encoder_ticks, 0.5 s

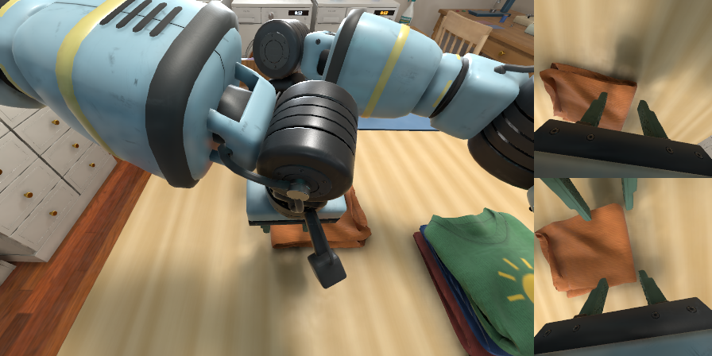R joints 131 10 -88 75 106 -101 -117, 528 -22 863, -22 -2 -98, -6 100 -1, 54. L joints 148 8 -100 114 -84 79 107, 410 -28 861, 22 1 -98, -5 100 0, 54. Torso joints 273. Base. Camera 232 1 1171, 67 1 -75, 2 -100 0
3536,2167,1045,2905,3249,904,722,54,3728,2141,911,3343,1090,2945,3266,54,273,0,0,2048

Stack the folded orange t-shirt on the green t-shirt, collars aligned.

3535,2139,1010,2885,3245,912,724,48,3706,2167,895,3379,1045,2908,3289,48,272,0,0,2048
